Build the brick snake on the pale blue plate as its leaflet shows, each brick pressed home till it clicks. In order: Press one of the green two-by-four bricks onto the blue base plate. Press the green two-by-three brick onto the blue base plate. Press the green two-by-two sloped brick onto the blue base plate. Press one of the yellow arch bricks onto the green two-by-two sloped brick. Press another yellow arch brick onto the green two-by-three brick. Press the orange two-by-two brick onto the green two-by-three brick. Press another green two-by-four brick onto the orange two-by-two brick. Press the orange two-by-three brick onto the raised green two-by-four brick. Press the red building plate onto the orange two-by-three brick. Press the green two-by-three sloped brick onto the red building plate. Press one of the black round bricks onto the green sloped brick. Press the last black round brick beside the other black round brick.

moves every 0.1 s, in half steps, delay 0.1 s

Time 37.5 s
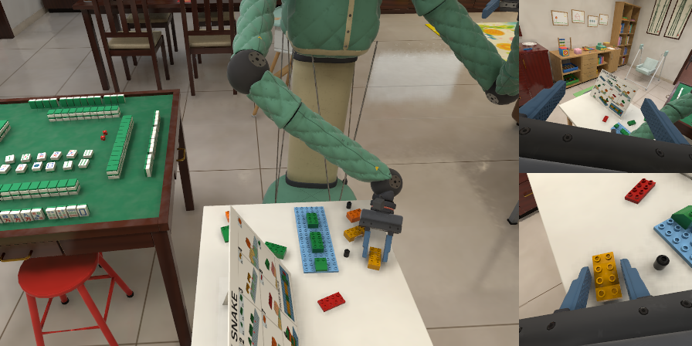C538 R583711421479564426404500528044e496606499 L643562466432515428429511569110e722652570

R498496501500500500460
R498496501500500500469
R497492503
R494470502
R487446503500498500500e485468492
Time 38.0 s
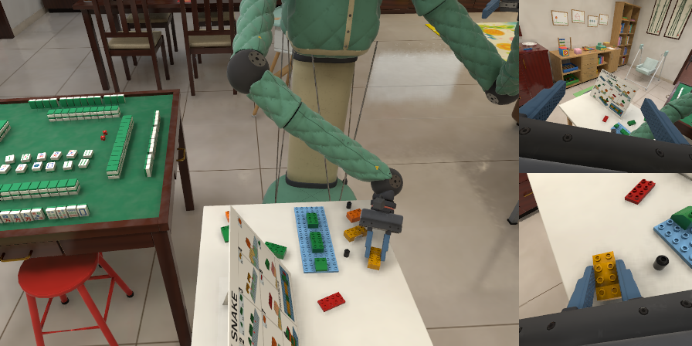C538 R583710421479565427404500528031e496605499 L643562466432515428429511569110e722652570

R464436504500492500500e455454493
R437438503500486500500e426450499
R414450504500480500500e407452507
R407466504500478500500e405458514
R403478505500476500500e407466520
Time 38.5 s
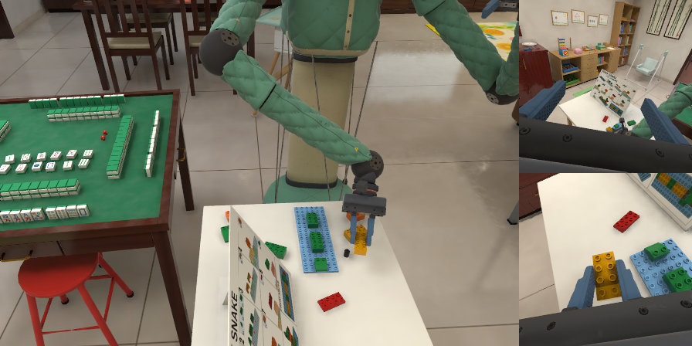C538 R566695421489564424401500514031e472589500 L642562466432515428429511569110e722652570

R407486504500478500500e410472526
R414500504500480500500e425484526
R426516505500482500500e444500523
R456532503500488500500e477520514
R478542502e504534505
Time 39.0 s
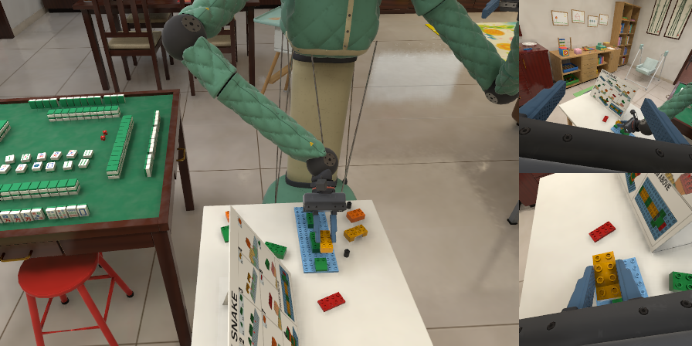C538 R547696422502564424400500497031e454584505 L643562466432515428429511569110e722652570

R494528502e514526498
hold
R498498501
hold
hold
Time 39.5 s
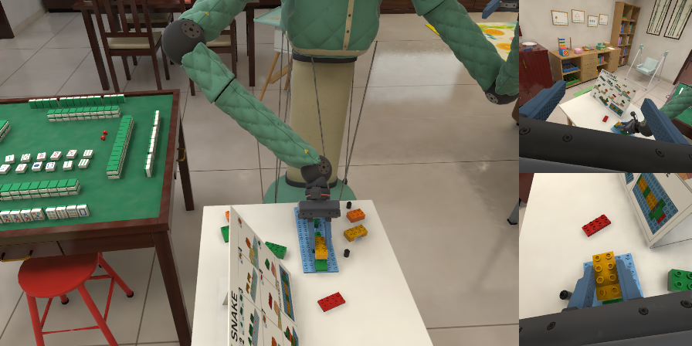C538 R546701422503564424400500496031e453588507 L643562466432515428429511569110e722652570

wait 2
R500496503
hold
R501496502
R501496502
R500496503
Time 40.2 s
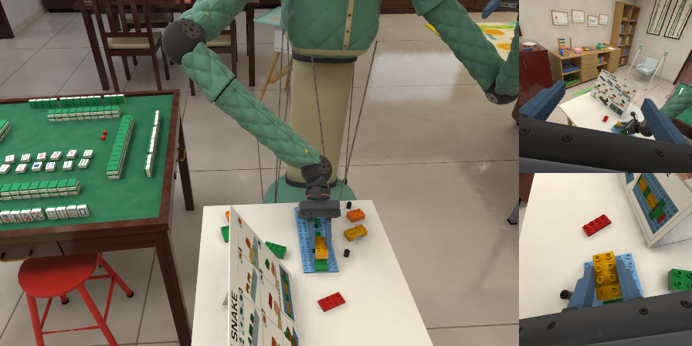C538 R546701422503564424400500496031e454588507 L643562466432515428429511569110e722652570

hold
hold
R496502501499500498500
R496506501
R496506501
R498504501
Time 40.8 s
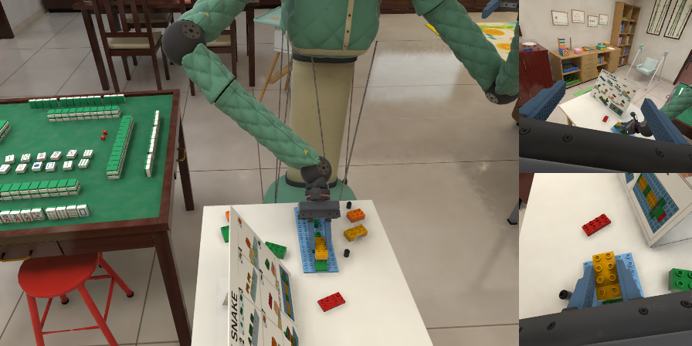C538 R546702422503564423400500496031e453589507 L643562466432515428429511569110e722652570

R500504503500498500500
R500504503
R497506503502500499500
R497510503
R497516503
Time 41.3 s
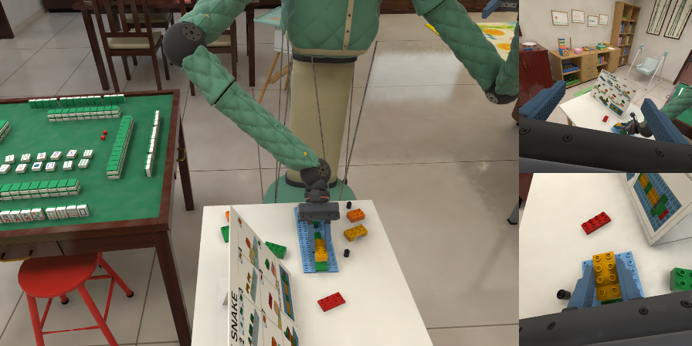C538 R546704422503564423400501496031e453590507 L643562466432515428429511569110e722652570

R497518503503500500500
hold
hold
R497506503502500499500
R500498503500500500511
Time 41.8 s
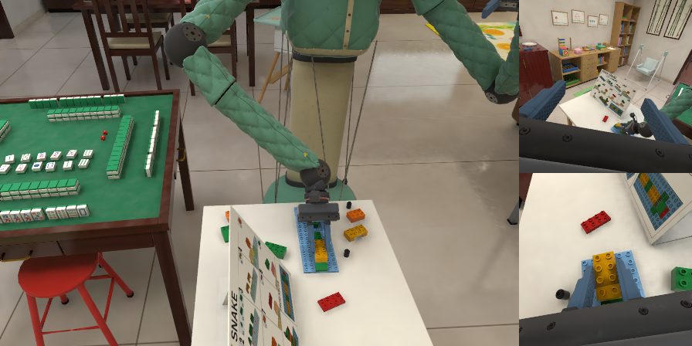C538 R546704422503564423400501496031e454591507 L643562466432515428429511569110e722652570

hold
R500496503
R498496504
R498490504
R502468506
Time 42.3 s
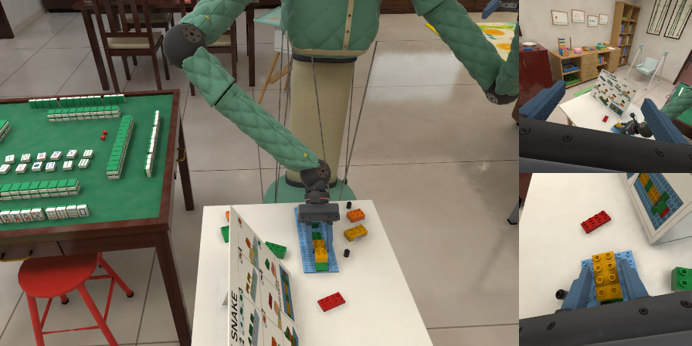C538 R546704422503564423400500496042e454591507 L643562465432515428429511569110e722652570

R512444511499496498513
R537446532496486498500e502472493
R565464556494476499513
R583482569492470499500
R586496569492470499512
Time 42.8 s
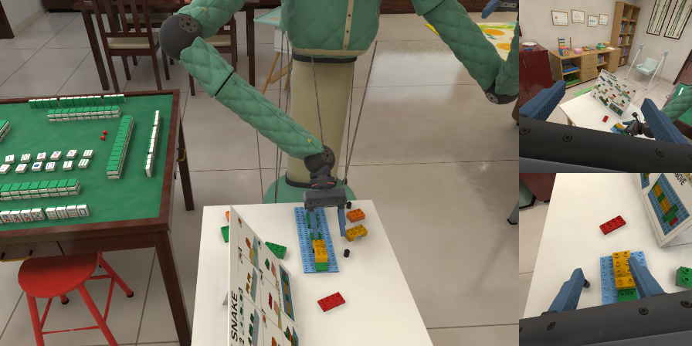C538 R554694429512562423401501486068e452585506 L643562466432515428429511569110e722652570

R586506572493470498500
R579510567492472496504
R559524552493478498500e530538496
R537534532496486498500e529536497
R517524517
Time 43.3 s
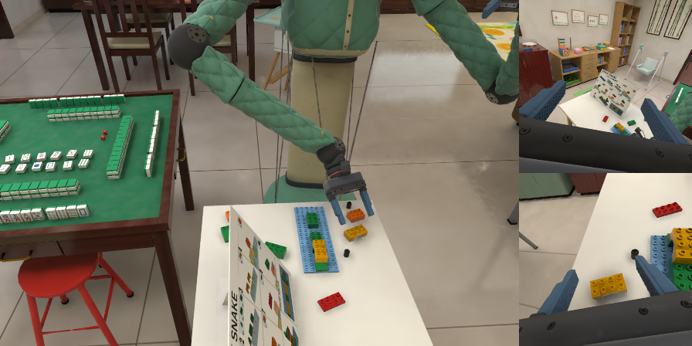C538 R576697445532557424408500462084e457591506 L643562466432515428429511569110e722652570

hold
R498496501
hold
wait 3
R497498503
hold
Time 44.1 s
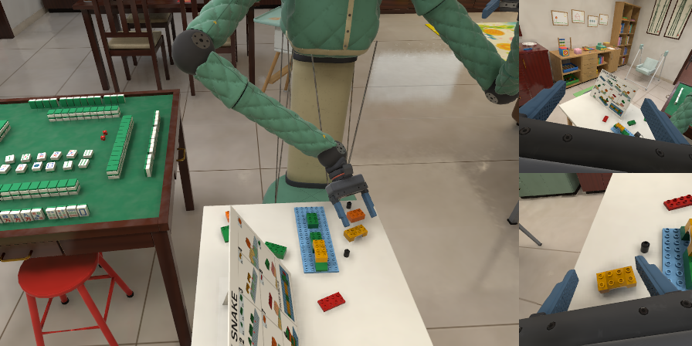C538 R578700447534556424409500459084e459594506 L643562466432515428429511569110e722652570

hold
hold
R494516492500498500497
R490536485500496500500
R491546489
R495540497500498500494
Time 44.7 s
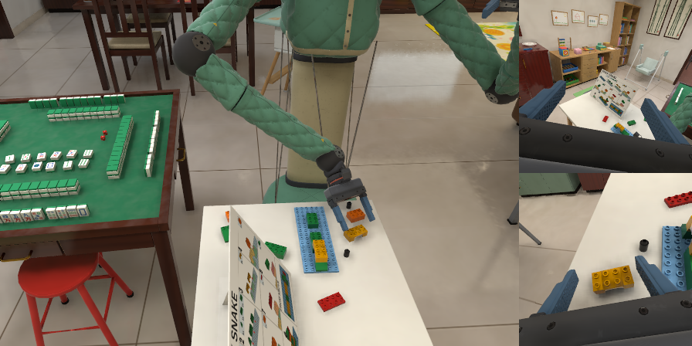C538 R577705445535556425409500458082e459597506 L643562466432515428429511569110e722652570

R497522500
hold
hold
R498496504499500498460
R497498503499500498460
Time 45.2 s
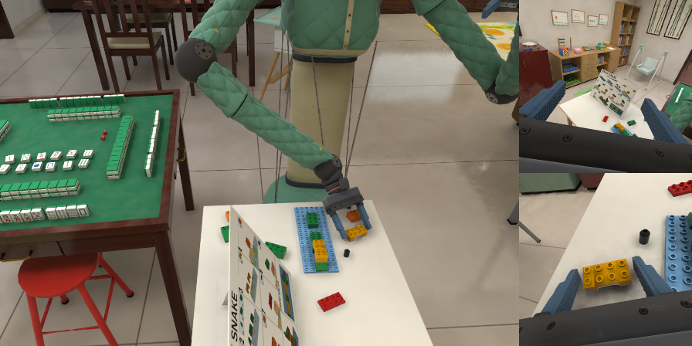C538 R577711445536556425410500457076e460601507 L643562466432515428429511569110e722652570

R498498501500500500490
R498498501500500500490
R498494501500500500490
R494470502500496500500
R491444502500492500500
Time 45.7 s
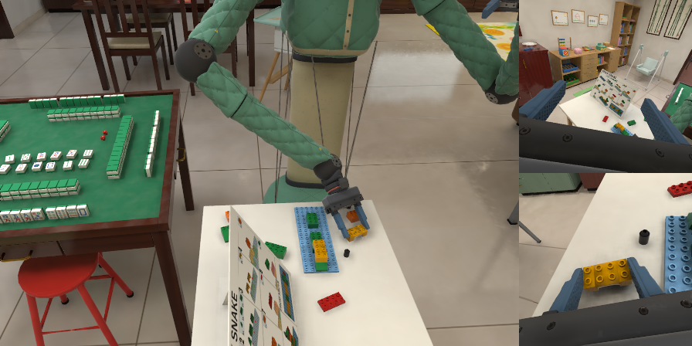C538 R576710445536556425410500456062e460601507 L643562466432515428429511569110e722652570

R483440501500480500500e473446496
R474450503500468500500e460446505
R469464503500464500500e453460513
R467472504500462500500e453474518
R470480504502462499500e454488523
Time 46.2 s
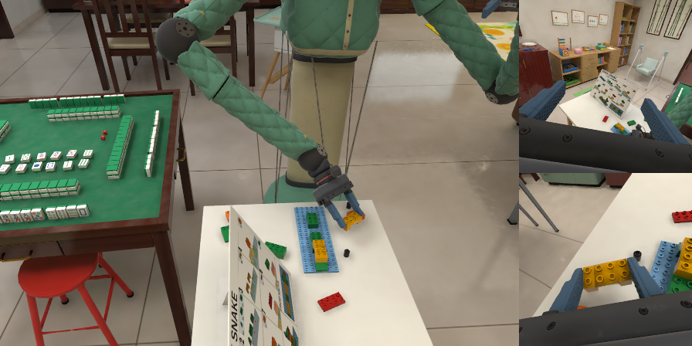C538 R571697445553556436423500436062e449588509 L643562466432515428429511569110e722652570

R468484506500462497500e455502527
R465486505499462498500e452514533
R465488505500462500500e453530537
R467490507500462500500
R465490505500464500500
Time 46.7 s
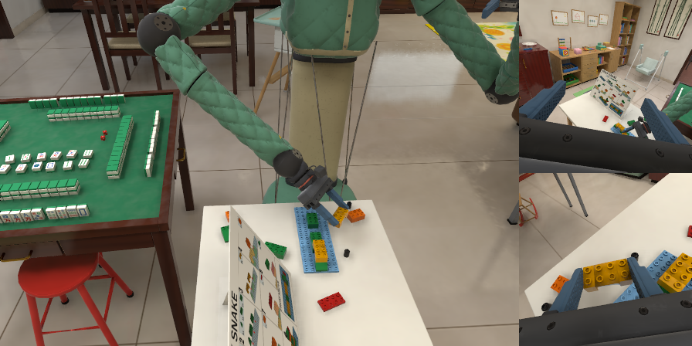C538 R562694446572556458450500414062e435587517 L643562466432515428429511569110e722652570

R464492507500464500500
R465494505500464500500
R464496507500462497500
R464498507500462497500
R464506507500464500500
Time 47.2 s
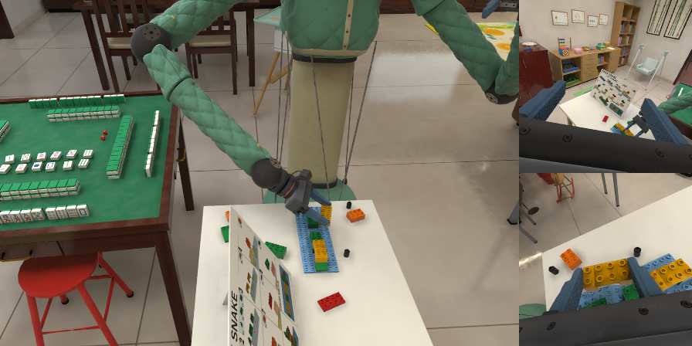C538 R553693447582556485482500402062e426597527 L643562466432515428429511569110e722652570

R465514505500466500500
R477530506500476500500
R490540506500490500500
R497528503500496500500
hold
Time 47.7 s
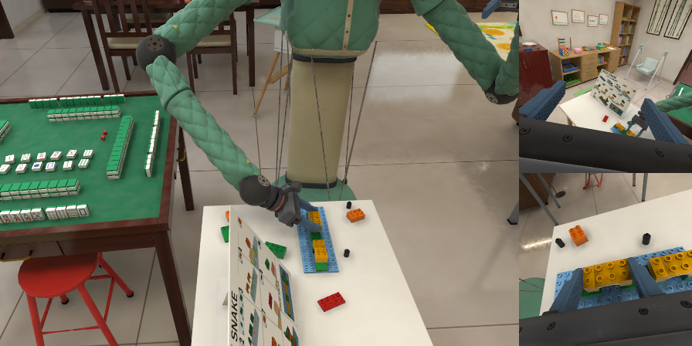C538 R547701448583556503504501400062e427606529 L643562465432515428429511569110e722652570

hold
hold
R498502501
R498506501
R500506503
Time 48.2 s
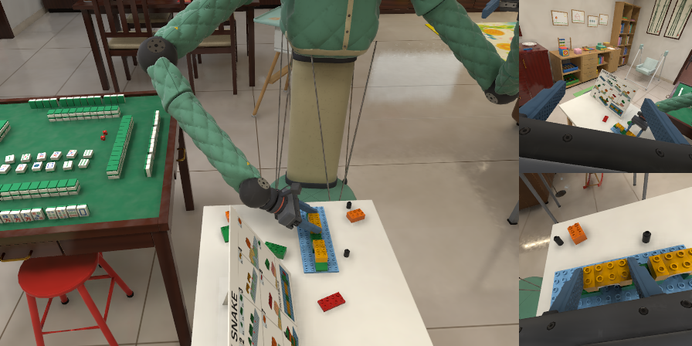C538 R547702448583556504504501400062e428607529 L643562466432515428429511569110e722652570

R498504501
R498502501
R498502501
R500508503
R498514504e518508490
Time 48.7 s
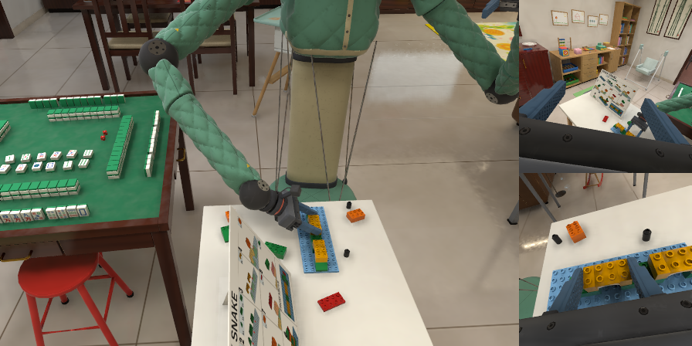C538 R547703448583555504504500400062e429608529 L643562466432515428429511569110e722652570

R498518504500500503500e518506487
R500516503499500506500e516508492
Re515512493
hold
R498516504
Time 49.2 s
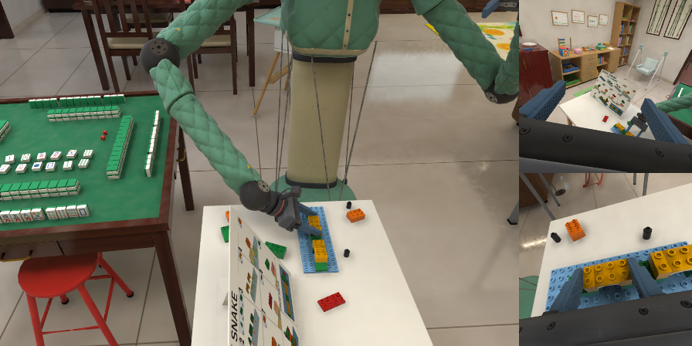C538 R547704448583556504504500400062e430608528 L643562466432515428429511569110e722652570

hold
R498514504
R497506503500500500500
R498500501500500500511
R498498501
hold
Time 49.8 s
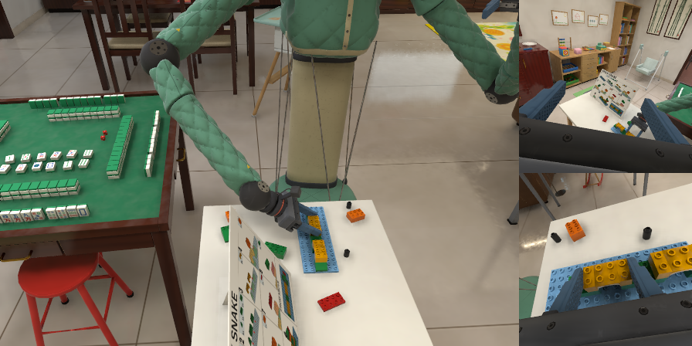C538 R547704448583556504504500400062e429609528 L643562465432515428429511569110e722652570

hold
R498490504
R495466504500502500500
R490446506500506500497e484468500
R470448507500518500500e464464517
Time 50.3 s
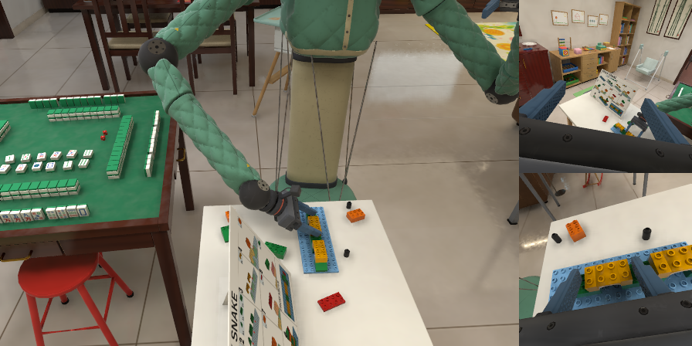C538 R546702448583556503504501400073e428607529 L643562466432515428429511569110e722652570

R452464511500530500500e450472534
R439480514499536498500e446484545
R439488514499536498496
R441494513500536500500
R441500513500538500500
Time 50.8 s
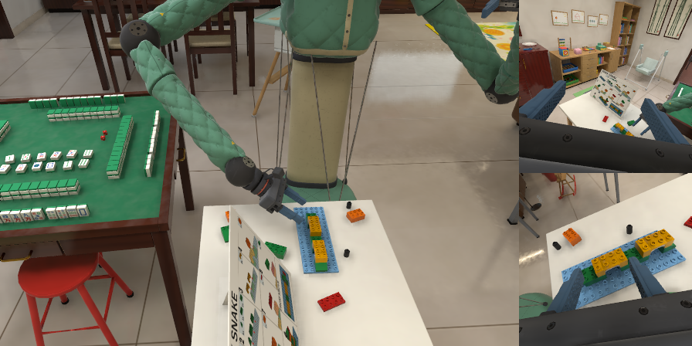C538 R534693451581556481478500403066e414597539 L642561466432515428429511569110e722652570

R441500513500536500500
R438500516500536500495
R439498514499536498500
R439500514500536500500
R438502516500536500500
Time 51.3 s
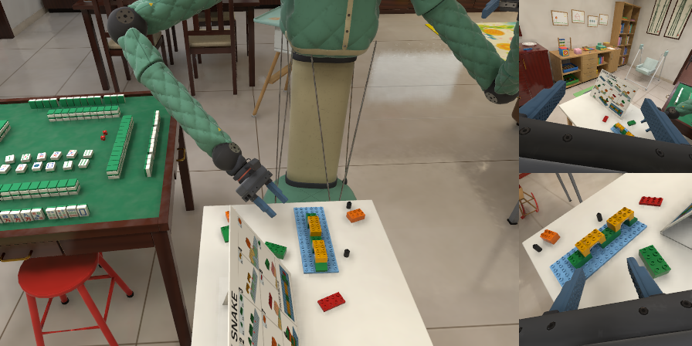C538 R518694454570556455446500416061e403591550 L643562466432515428429511569110e722652570

R441498513500536500496
R438502516500536500500
R438498516500536500500
R436500517500536500500
R439500517498536501496
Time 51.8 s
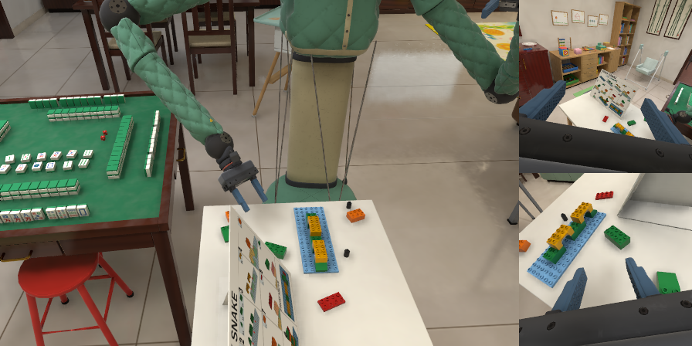C538 R500694458550556434420501440057e396585558 L642562466432515428429511569110e722652570

R437506518498538501500
R439510517500536500500
R450522515500528500500
R465530511500520500500
R481522505
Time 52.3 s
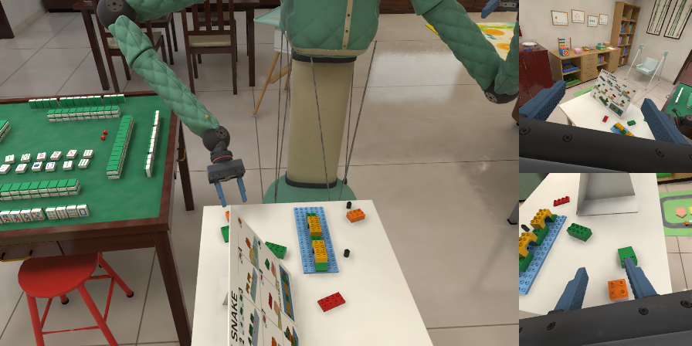C538 R484697462527556422405500467053e392587565 L642561466432515428429511569110e722652570

R496506501500504500500
R501498502
hold
hold
hold
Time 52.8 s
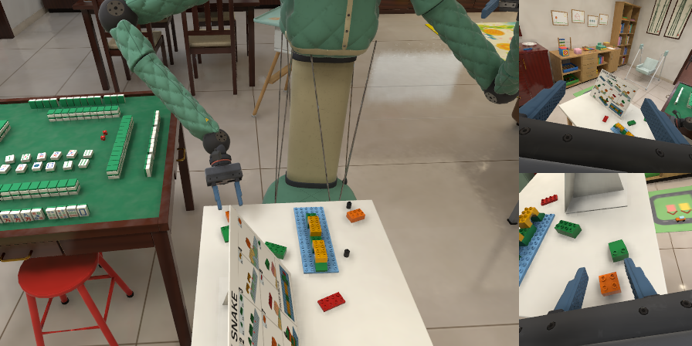C538 R482701463523556420404500472053e393589566 L642562466432515428429511569110e722652570

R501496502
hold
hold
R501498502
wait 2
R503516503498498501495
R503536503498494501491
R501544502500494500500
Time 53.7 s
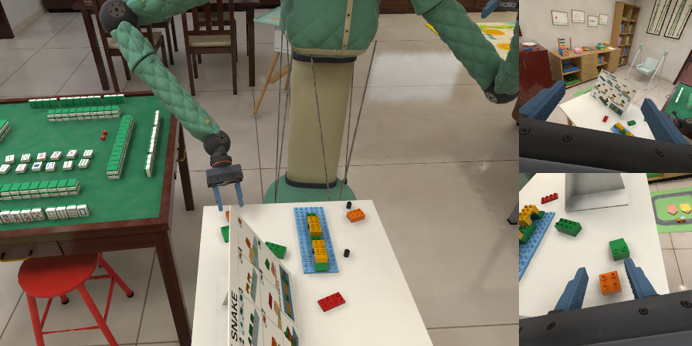C538 R483703463524556420404500471053e393590565 L642562466432515428429511569110e722652570

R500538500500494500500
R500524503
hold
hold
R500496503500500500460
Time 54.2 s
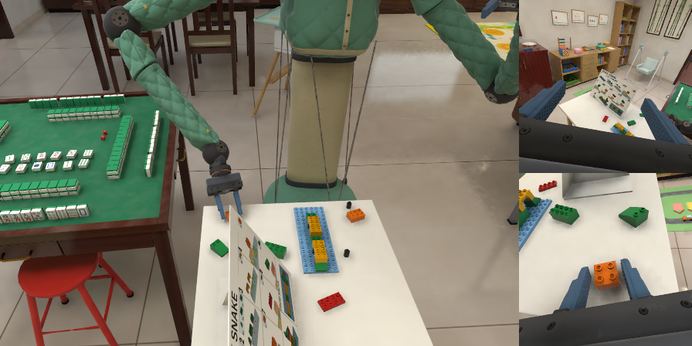C538 R483711463527556421405500468044e395595565 L642562466432515428429511569110e722652570

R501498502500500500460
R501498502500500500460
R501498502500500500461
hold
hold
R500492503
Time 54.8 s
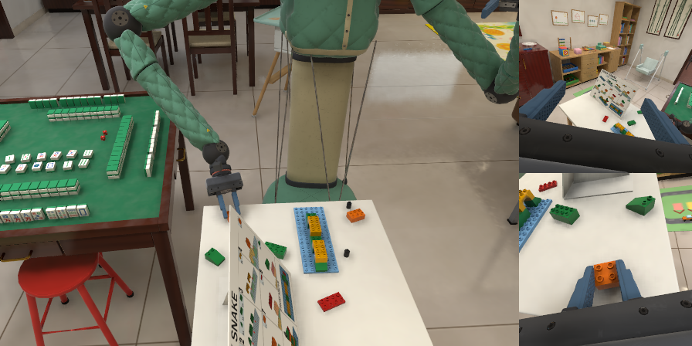C538 R483711463527556421405500468031e395595565 L642562466432515428429511569110e722652570

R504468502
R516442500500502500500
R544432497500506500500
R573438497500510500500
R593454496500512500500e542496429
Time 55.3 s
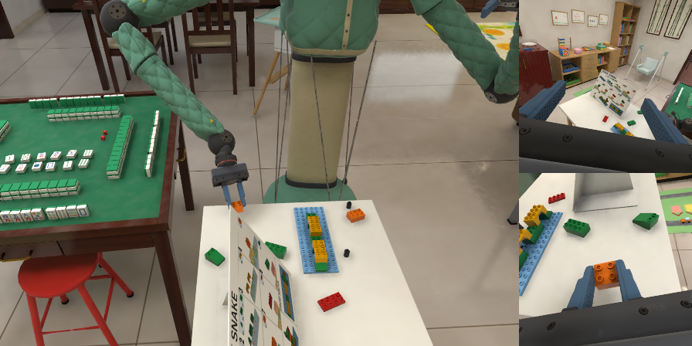C538 R489699462524556421404500471031e394590563 L642561466432515428429511569110e722652570

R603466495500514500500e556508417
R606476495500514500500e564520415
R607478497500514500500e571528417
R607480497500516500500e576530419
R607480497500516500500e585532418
